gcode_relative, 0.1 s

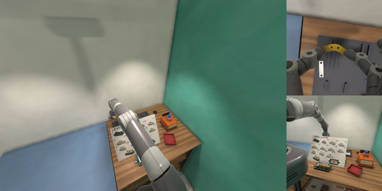R 835 338 117, 32 12 -94, 36 -93 0, 47, tips 0 -36 176, 30 95 176, 0 34 178, -30 95 176. Base. Camera 28 143 930, 82 -13 -56, -15 -99 0

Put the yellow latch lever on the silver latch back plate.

G91 G1 X0.5 Y0.1 Z12.5 A0.0 B0.0 C0.0 S31.9
